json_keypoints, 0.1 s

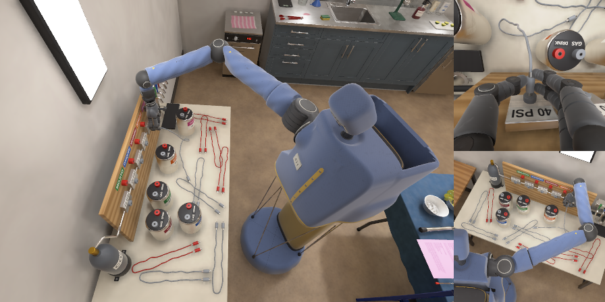R 730 -707 294, -1 10 -99, 34 93 9, 9, tips 0 -15 176, 15 13 178, -15 20 177. Base. Camera 657 349 1460, -21 -53 -82, -95 29 6
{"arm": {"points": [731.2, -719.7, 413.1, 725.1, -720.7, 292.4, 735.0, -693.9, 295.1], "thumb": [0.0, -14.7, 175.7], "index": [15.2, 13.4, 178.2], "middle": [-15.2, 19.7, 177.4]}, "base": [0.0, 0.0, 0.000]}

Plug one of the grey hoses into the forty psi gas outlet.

{"arm": {"points": [734.2, -720.0, 409.2, 729.4, -717.0, 288.9, 736.3, -698.3, 290.7], "thumb": [0.0, 9.3, 163.5], "index": [15.2, -7.6, 168.3], "middle": [-15.2, 0.8, 170.3]}}
